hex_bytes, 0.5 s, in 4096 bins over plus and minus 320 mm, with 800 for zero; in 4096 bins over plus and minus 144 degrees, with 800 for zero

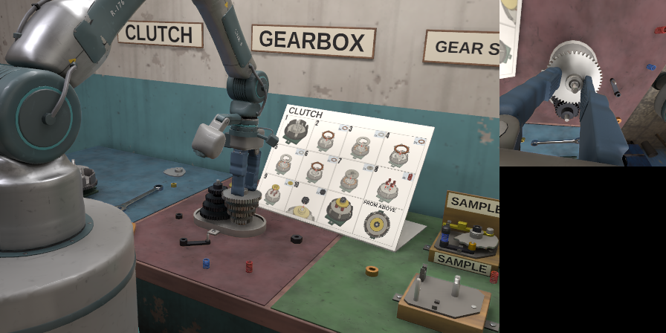R -17 396 1100, -6 99 -10, -55 -12 -83, 36. Base. Camera 497, 1 29 96, 100 -2 0

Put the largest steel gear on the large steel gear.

8008047C7800800800987800800800
